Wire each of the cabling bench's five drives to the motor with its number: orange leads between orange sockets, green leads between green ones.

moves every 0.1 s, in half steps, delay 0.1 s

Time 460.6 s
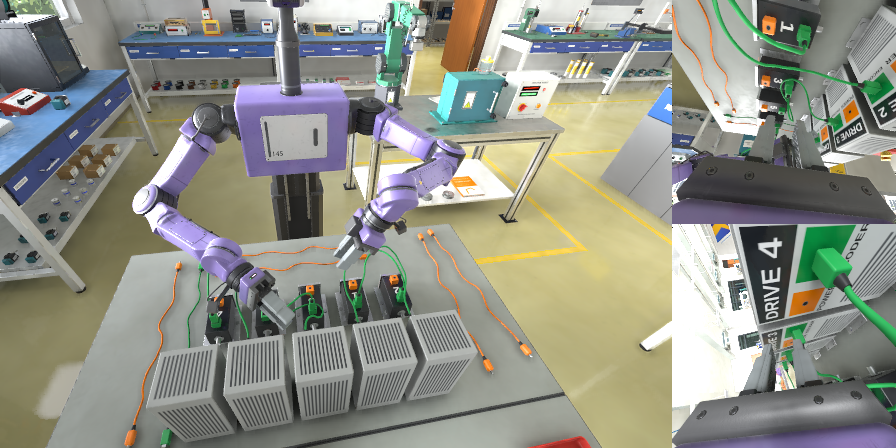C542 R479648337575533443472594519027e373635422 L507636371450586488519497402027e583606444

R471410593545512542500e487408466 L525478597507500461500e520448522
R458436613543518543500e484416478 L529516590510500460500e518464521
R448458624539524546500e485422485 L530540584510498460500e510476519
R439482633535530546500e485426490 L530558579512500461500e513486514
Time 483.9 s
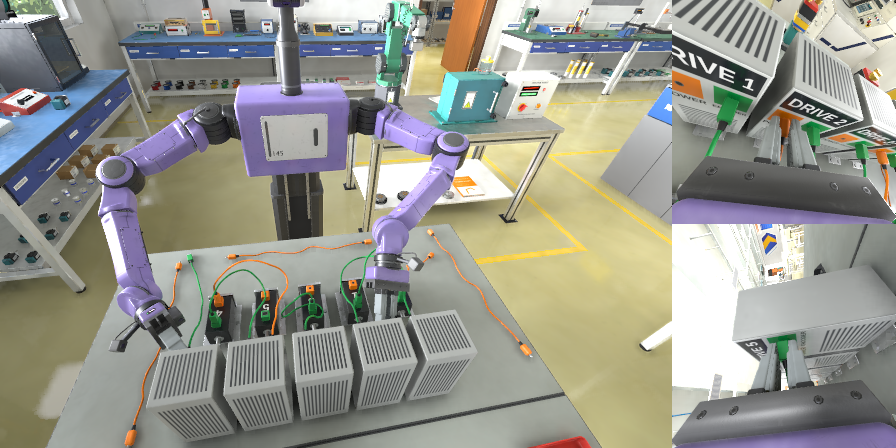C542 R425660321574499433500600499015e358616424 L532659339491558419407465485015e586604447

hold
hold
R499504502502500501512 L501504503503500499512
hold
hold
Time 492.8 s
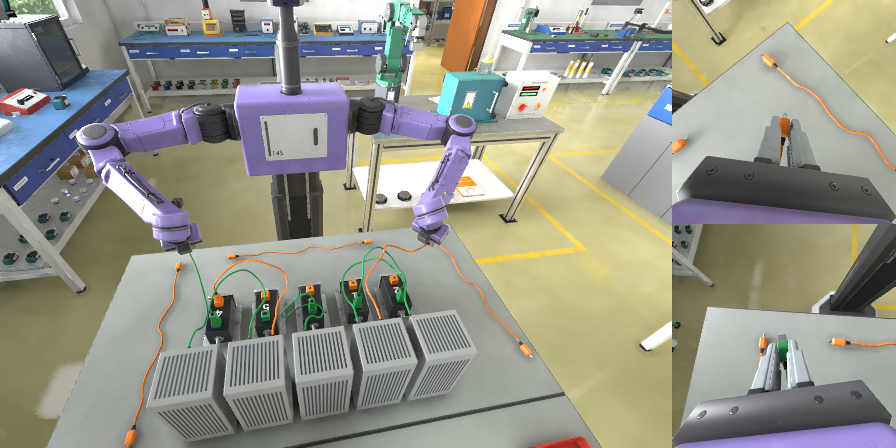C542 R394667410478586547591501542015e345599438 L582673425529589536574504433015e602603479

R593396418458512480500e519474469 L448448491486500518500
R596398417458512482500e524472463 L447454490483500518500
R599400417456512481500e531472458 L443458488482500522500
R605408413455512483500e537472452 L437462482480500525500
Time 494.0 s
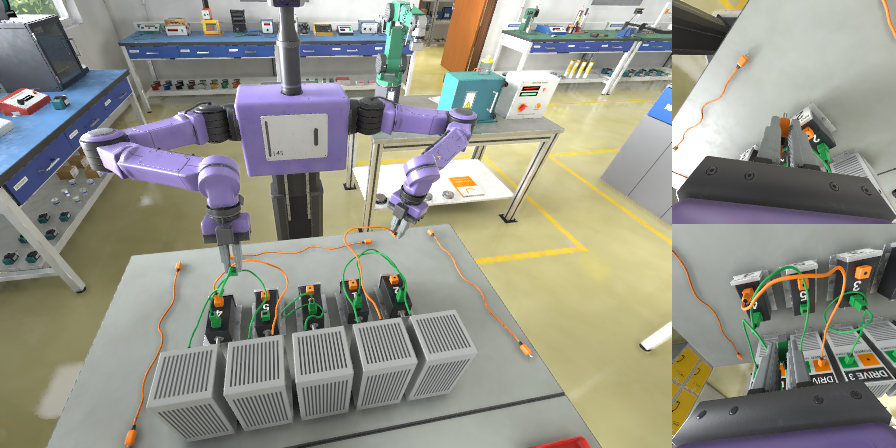C542 R445642362502594466599504515015e367592414 L549655412485599499571510430015e602600483

R501628485456498493500 L487570466463506535500
R496596500464496490500 L494568481457502538500
R497564505473494490500 L502554492453498536500
R501536507480494491500 L507532499455492530500
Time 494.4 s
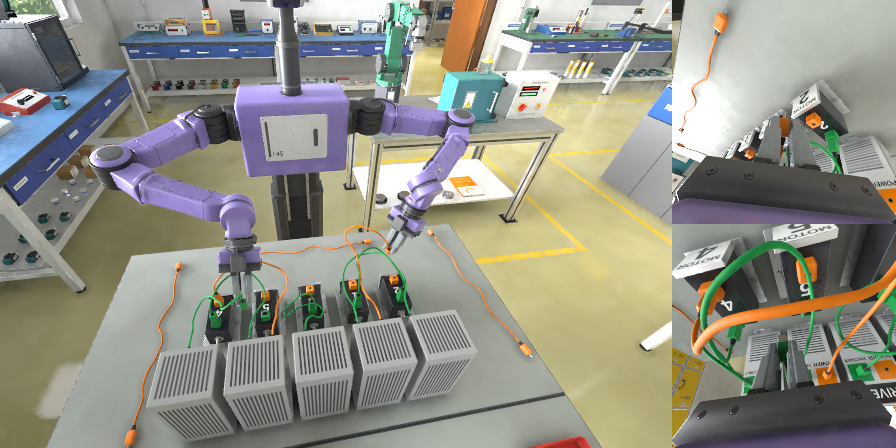C542 R447664357505582443599503513015e366603414 L545666405465592480567509426015e603602489

R506520506485494494500 L510514498461490522500
R516510504e502518501 L512504486471490516500
R527506505495498497500 L512500468479494509500
R538504505 L513502446488496505500
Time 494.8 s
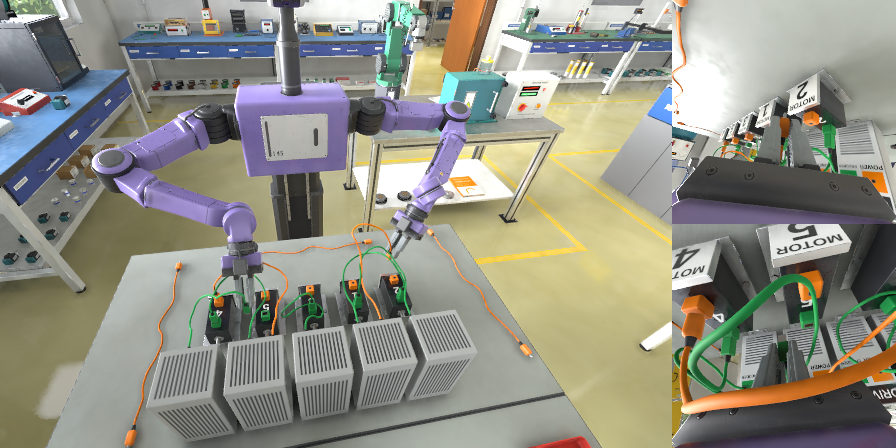C542 R448668358510575435599501516015e365607416 L546669404454578458569502428015e603601501

R545504506 L512504434
R542504506 L511504436
R535504507 L509502448
R520502504 L507500470
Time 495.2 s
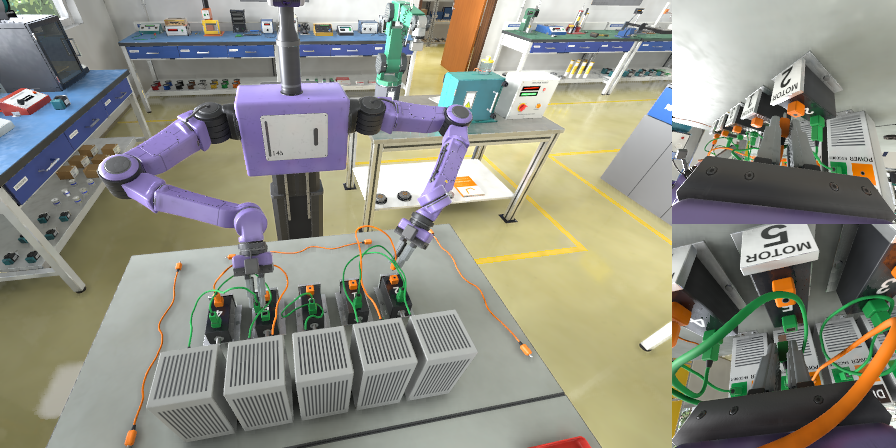C542 R456669359511575434599500516015e370609413 L548670394452574453570500429015e603603494

hold
hold
hold
hold
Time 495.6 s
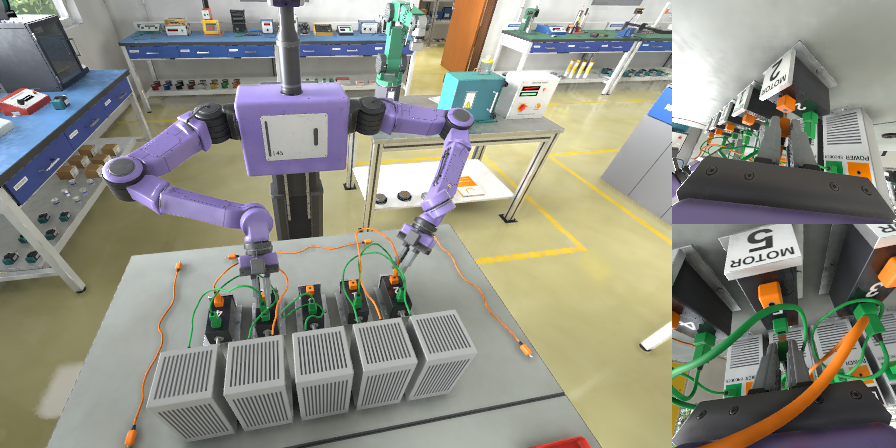C542 R458669359511575434599500516015e372609411 L549670390453574453570500429015e603603491

hold
R500502500 L499504502
R499506502 L499508502
R500510500 L498512499
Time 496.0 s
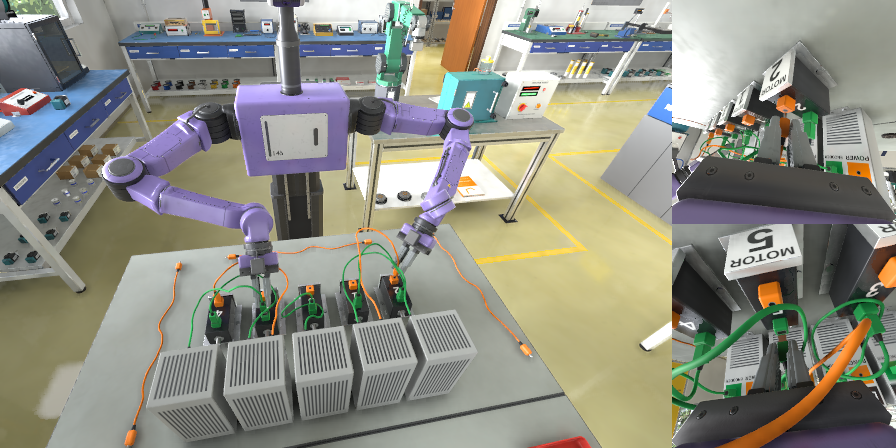C542 R458670359511575434599500517015e372609411 L549670390453574453570500429015e603603491

R500514500 L499514497
R501518498502500501500 L499518497503500499500
R501520498 L501520498
R500516496 L501518498
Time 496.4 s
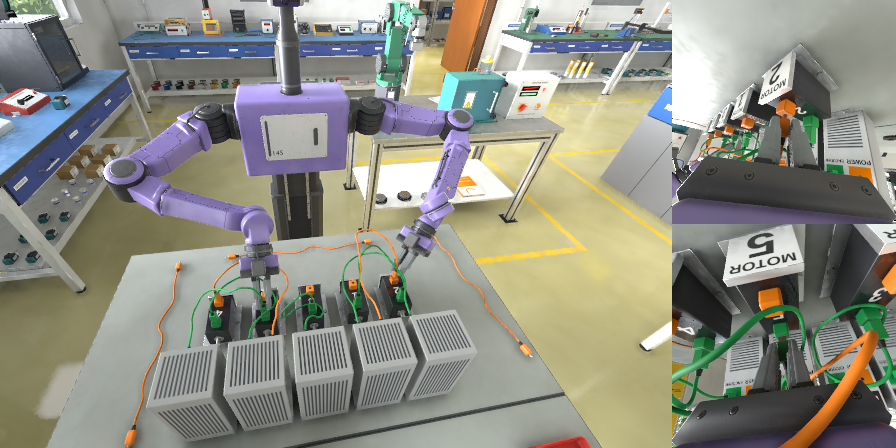C542 R458672359511575434599500516015e373610411 L549672390453574453570500429015e603604490

hold
hold
hold
R499506497503500499500
hold
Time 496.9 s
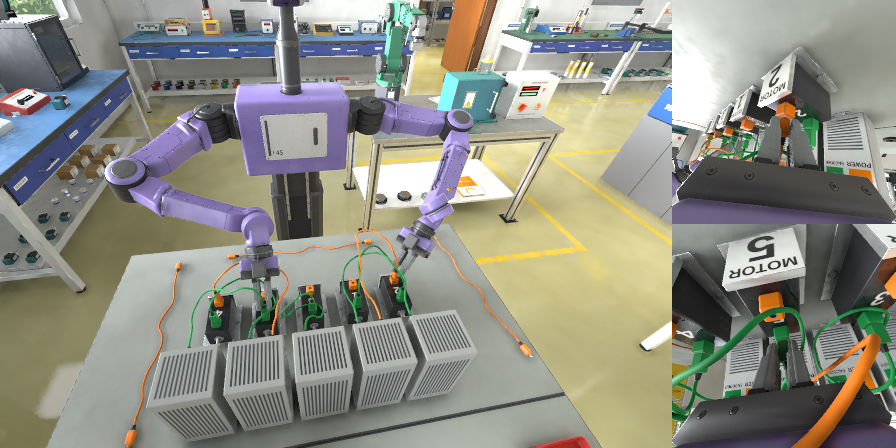C542 R458673359511575435599500517015e373610411 L549673390453574453570500429015e603604489

hold
R500514496 L502516496502500496500
R501524494504500502500 L502522496
R501524494 L502524496504500497500
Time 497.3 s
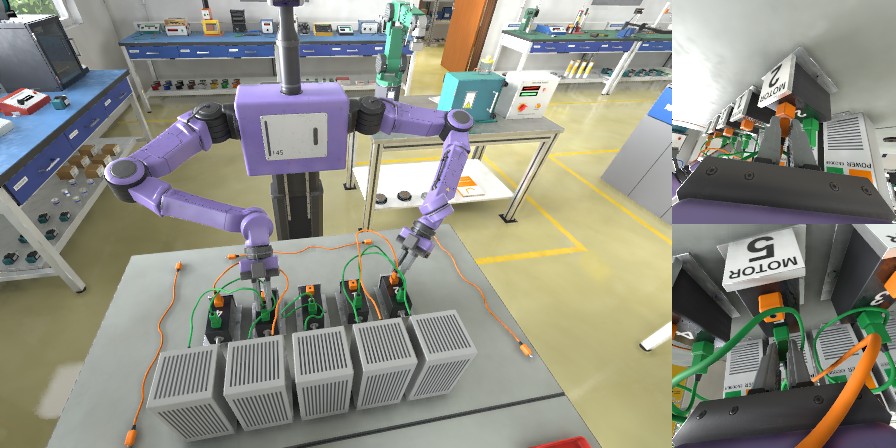C542 R458673359511575435599500517015e373610411 L549674390453575453570500429015e603604489

R501522494 L503524495
hold
hold
hold
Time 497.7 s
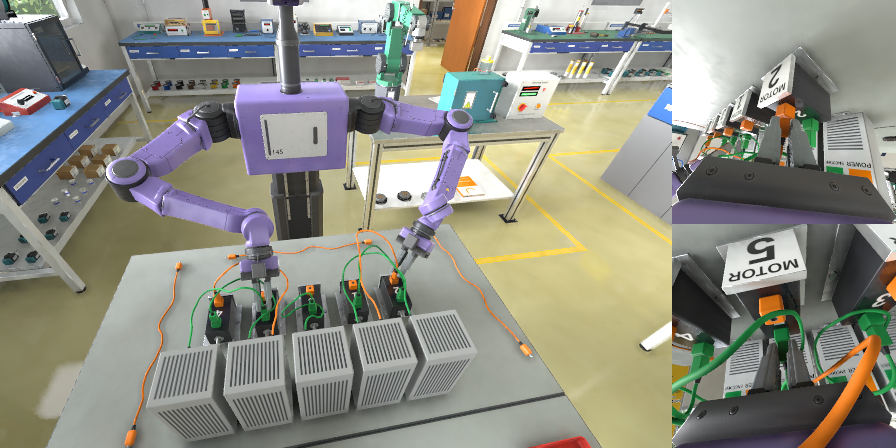C542 R458674359511574434599500517015e373611411 L549674390453574452571500429015e603605489

R500510496 L502512496
R502500496504500502500 L501500498504500497500
R501498498 L503498499
hold
L503498499500500500500
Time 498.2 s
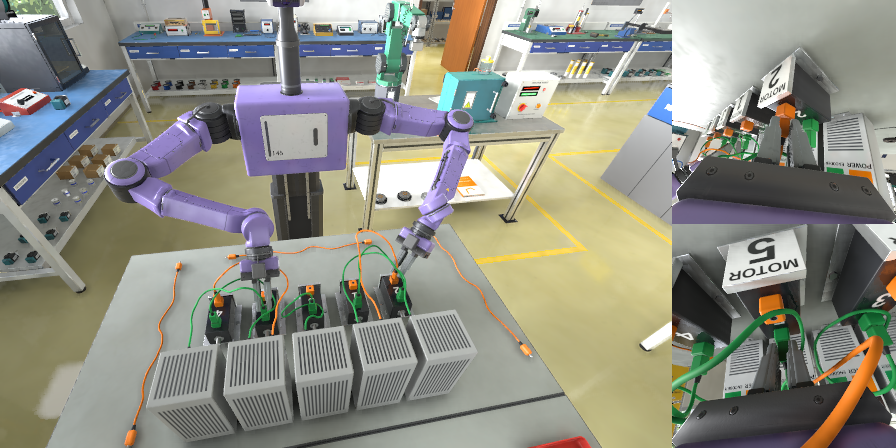C542 R458674359511575435599500517015e373610411 L549674390453575454570500429015e603604489

hold
hold
hold
R501498498500500500512 L501498498500500500512
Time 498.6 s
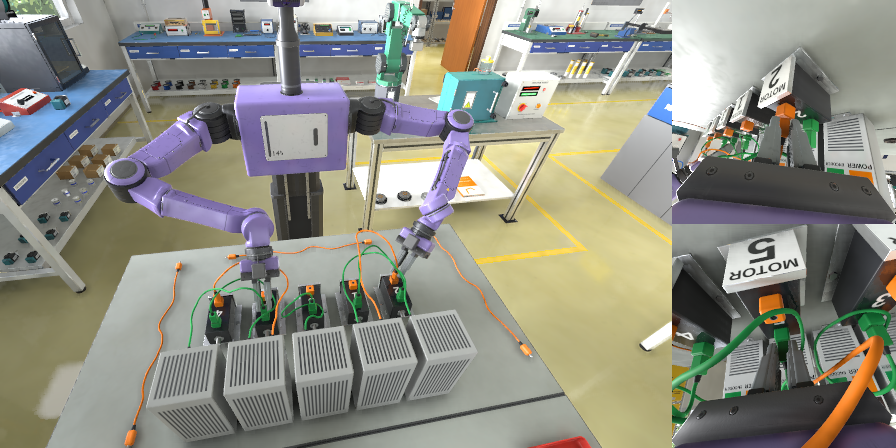C542 R458674359511576435599500517015e373610411 L549674390453575454570501429015e603604489

hold
hold
hold
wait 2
R497474514e488494505 L504494505
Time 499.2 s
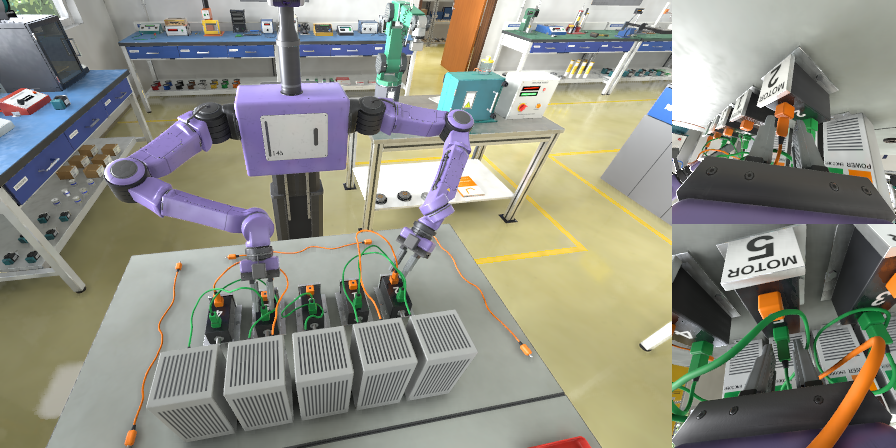C542 R458673359511576435599500517027e373610411 L549673390453575454570501429027e603604489

R494444528e479484509 L509488509
R492410545e474468511 L513480514
R491392556e474456511 L516474517
R491390559501498503500e476454510 L516474517505504496500
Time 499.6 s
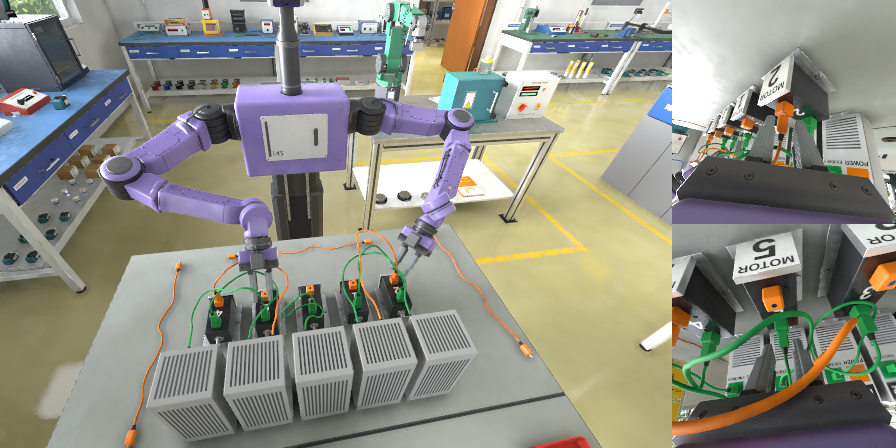C542 R458665363511576435599500517027e370607412 L550672391453575454570501429027e603603491

R492398553503496504500e479454509 L518472514511506492500
R493418539506490510500e488460505 L515462510525514484500
R492430528509484516500 L514444508536520476500
R492430523512476524500 L508412511537522470500e496490448
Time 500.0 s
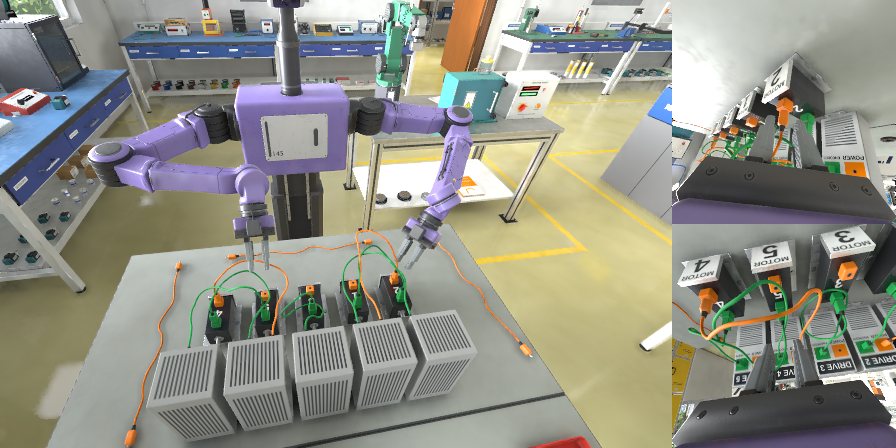C542 R456647372511577437598502519027e367600414 L553666394455580460568502426027e603602493

R490428524514470530500 L499384520532520465500e495488445
R486432531516464534500 L486374535524518463500e497480460
R483446541520462535500 L473382551516518466500
R479474548523460537500 L465416565512516465500
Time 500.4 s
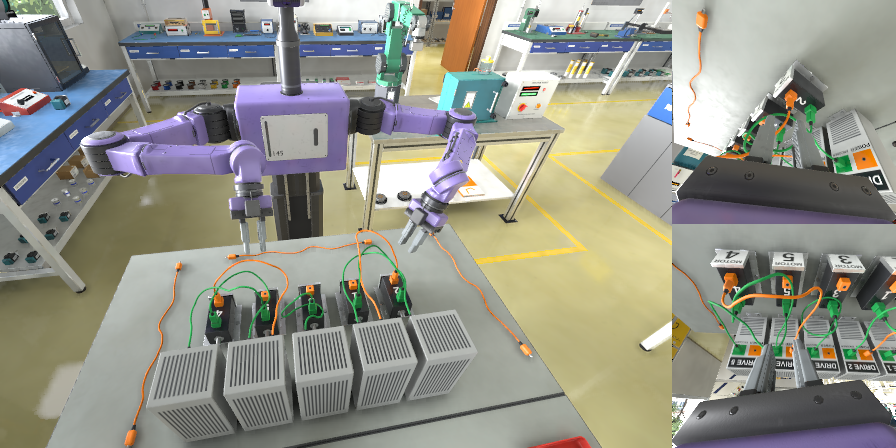C542 R454635377508583444592516536027e366592414 L553649397468593482559505419027e603600484

R475502552525460538500e504488500 L461452572511516467500
R473530556527460539500 L462492575512516465500
R470550557529462540500 L464520572513516466500
R468568560529462540500 L464544567518516466500
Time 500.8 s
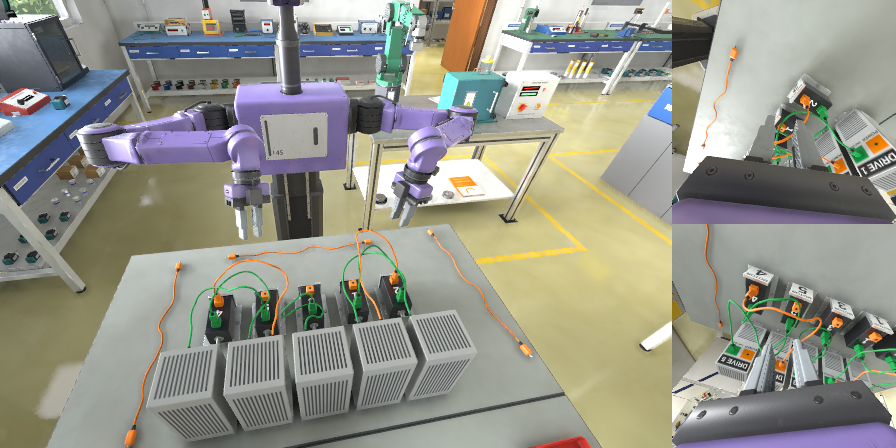C542 R450634386500591458575528560027e367588415 L547638409486599491551499414027e602597482

R465580561529462540500 L467560562519516465500
R463588564529462540500e512528486 L468572556520516463500
R461592565529462538500 L467582553521516461500
R461594565529464538500 L465588549519516460500
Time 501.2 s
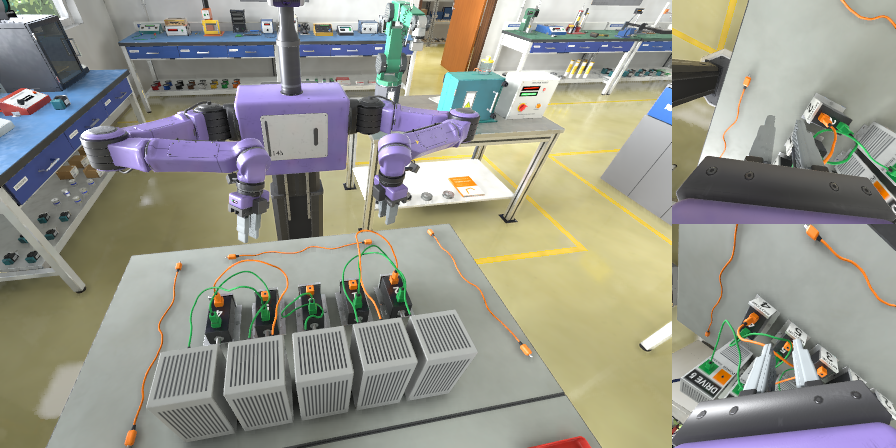C542 R444647397485595472551531580027e369590413 L541647420508600501542498409027e601597474

R461594565529464538500 L464592547518516462500
R460594567529462538500e529540479 L463594548514516465500
R459594569530462537500e532550483 L464594551511516467500
R457590568529462536500e534552484 L464592555510518469500
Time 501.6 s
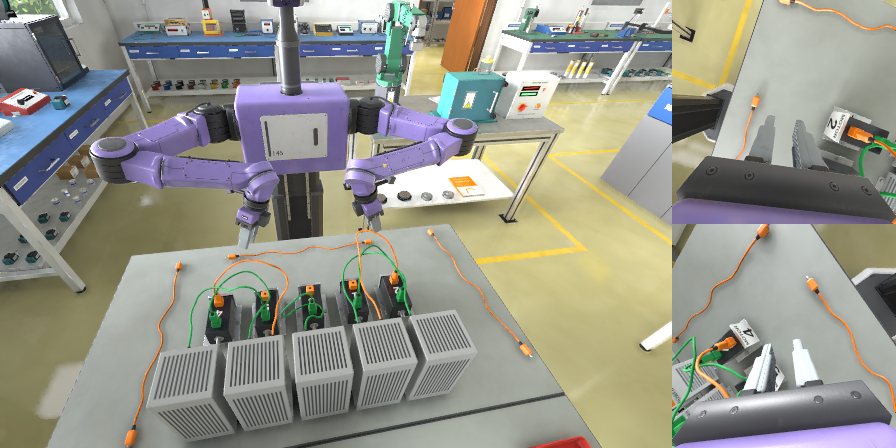C542 R437664408468593484524524594027e373596410 L535663428531594510533499406027e593599457

R458586566527462535500e535552485 L465586556508518472500
R461576561524466531500 L470576552508516477500
R467564550521472525500 L476562546506512480500
R474550541516480520500 L481548535503510486500
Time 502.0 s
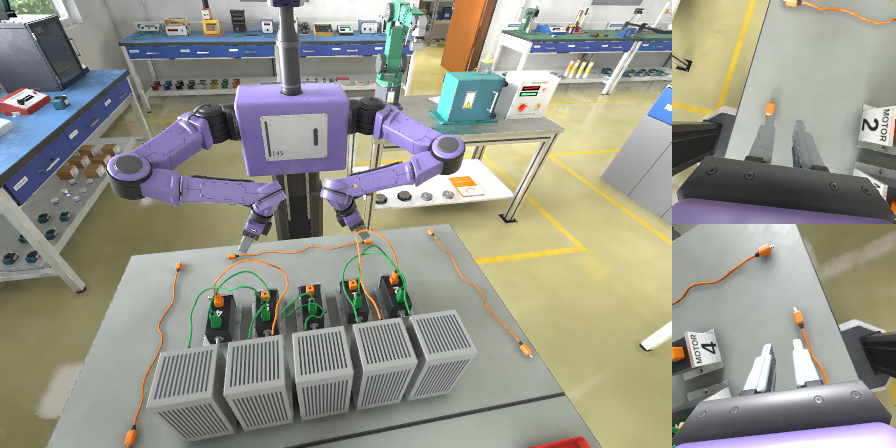C542 R430679420451587490497510599027e379606407 L529679438549586511523500403027e581606443

R480536530512484516500 L485536528503508490500e461530475
R488522518 L491522518501506494500e478520486
hold
hold
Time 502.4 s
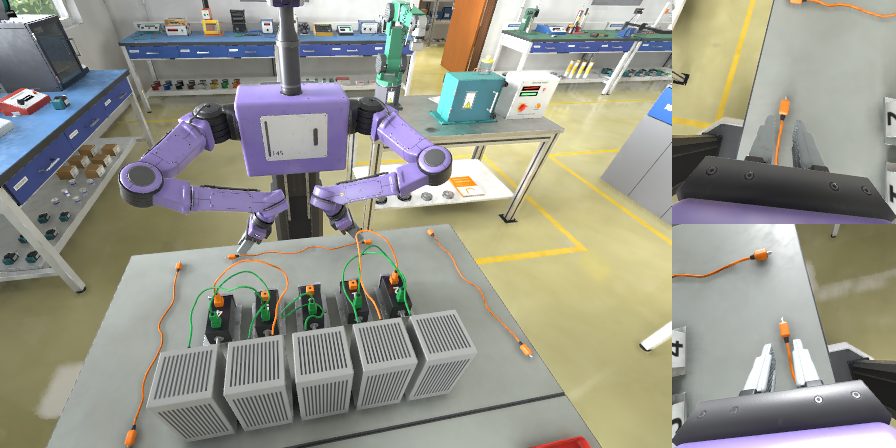C542 R426686426443582491486501599027e383610406 L526686443556582510517500402027e573611437

hold
R482512500499498511500 L516514504503500490500
R466526500498496521500 L531528505505500478500
R456534497496496529500e532516492 L541536508506500472500
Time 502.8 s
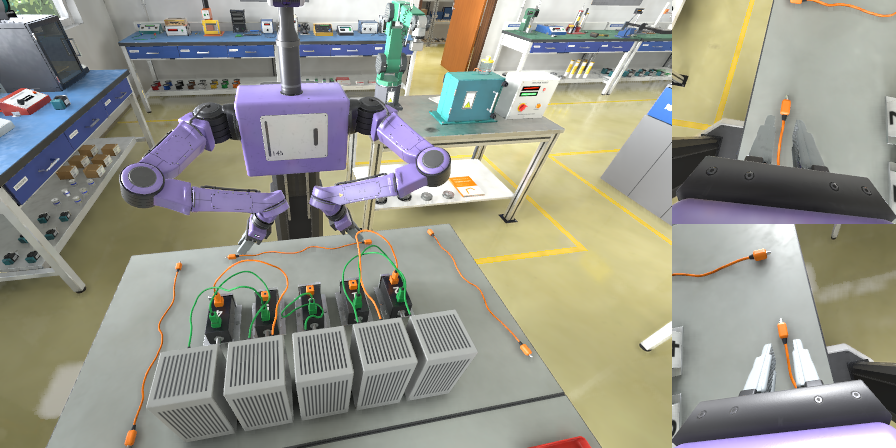C542 R425687426442581491485500599027e383611406 L527687444558581510517500401027e573611436

R457534495496498529500 L539534507506500472500
R466526496497500523500 L533526506503500477500
R477518497498500517500 L523518503502500483500
R488510498 L512510502
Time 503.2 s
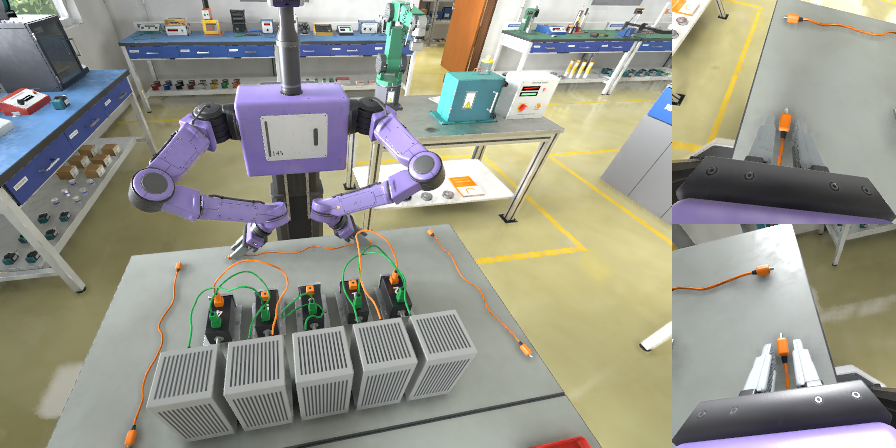C542 R418693425429570488484500599027e389613405 L533693445570570512517500401027e567613433

L505504503
hold
hold
hold
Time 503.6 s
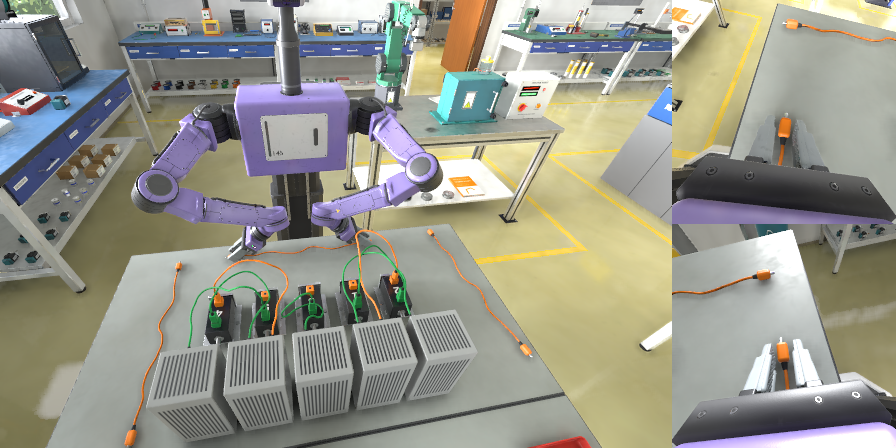C542 R416695425427567488484500599027e390614404 L535694445573567513517500401027e566613432

R502500501500500500473 L500500500500500500473
hold
R500500500
hold
